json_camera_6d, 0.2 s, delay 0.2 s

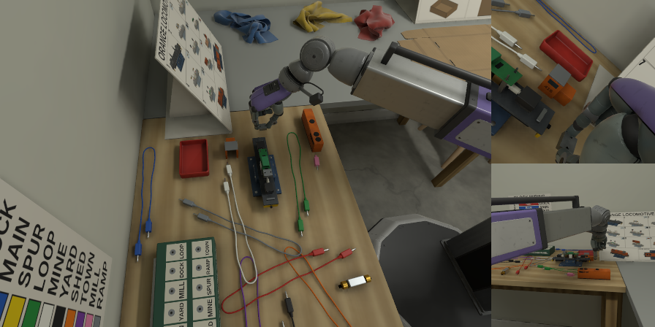R 48 -104 762, 0 56 83, -99 10 -7, 0, tips 15 34 121, 15 64 122, 7 32 74, -8 28 67, -17 31 58. Base. Camera 625, 0 -56 -83
{"arm": {"position": [0.048, -0.104, 0.762], "rotation": [0.127, 0.822, -0.555, -0.992, 0.103, -0.074], "gripper": 0.000, "thumb": [0.015, 0.034, 0.121], "index": [0.015, 0.064, 0.122], "middle": [0.007, 0.032, 0.074], "ring": [-0.008, 0.028, 0.067], "little": [-0.017, 0.031, 0.058]}, "base": [0.000, 0.000, 0.000]}

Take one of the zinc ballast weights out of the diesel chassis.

{"arm": {"position": [0.049, -0.084, 0.794], "rotation": [0.126, 0.825, -0.551, -0.992, 0.102, -0.073], "gripper": 0.000, "thumb": [0.016, 0.042, 0.118], "index": [0.016, 0.055, 0.120], "middle": [0.007, 0.032, 0.071], "ring": [-0.008, 0.028, 0.065], "little": [-0.016, 0.031, 0.057]}, "base": [0.000, 0.000, 0.000]}
